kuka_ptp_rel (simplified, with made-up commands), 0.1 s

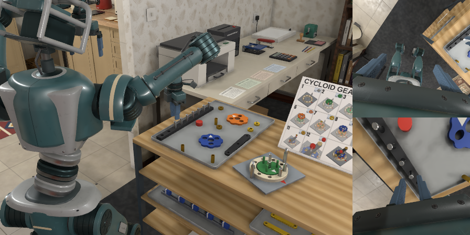R joints -47 133 26 108 -68 57 88, 430 -308 81, 0 0 -100, -76 -65 0, 26. L joints 137 19 -96 93 -45 97 -106, 351 28 372, 0 0 -100, 0 -100 0, 110. Torso joints 358. Base. Camera -868 -571 780, 86 17 -47, 19 -98 -1

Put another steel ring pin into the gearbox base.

R: PTP_REL {A1 -1.31, A2 0.39, A3 -0.31, A4 -0.11, A5 -0.73, A6 -1.43, A7 0.50}
L: PTP_REL {A1 0.03, A2 0.04, A3 0.02, A4 0.08, A5 0.02, A6 -0.01, A7 0.04}
